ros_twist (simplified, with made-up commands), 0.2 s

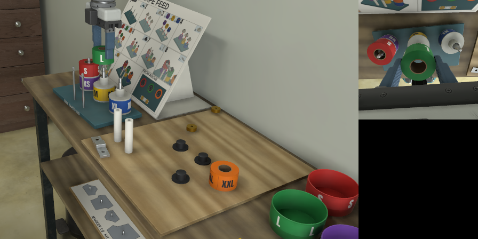R 469 9 973, -1 0 -100, 8 -100 0, 57. Camera 41 -984 1319, 51 73 -45, 84 -54 7

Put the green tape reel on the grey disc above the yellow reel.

twist: {linear: {x: 0.003, y: -0.003, z: -0.044}, angular: {x: 0.00, y: 0.00, z: 0.00}}
gripper: {position: 0.049}
